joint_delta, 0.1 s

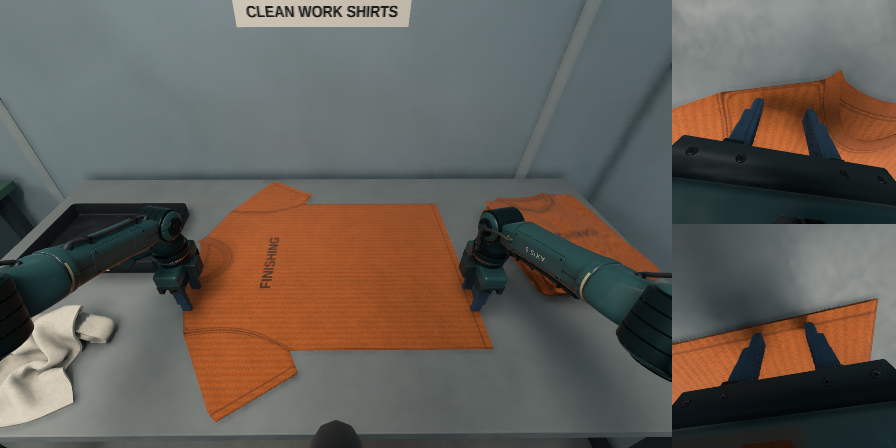R joints 60 27 -70 41 -112 73 -77, 581 -306 828, 0 0 -100, -100 0 0, 50. L joints 64 30 -82 41 79 -70 -77, 579 326 831, 0 0 -100, 100 1 0, 50. Torso joints 494. Base. Head 0 40. Camera 115 0 1431, 77 0 -64, 0 -100 0

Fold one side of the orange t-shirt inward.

R495489498481499487493500 L493488503475499510487500 B500500500
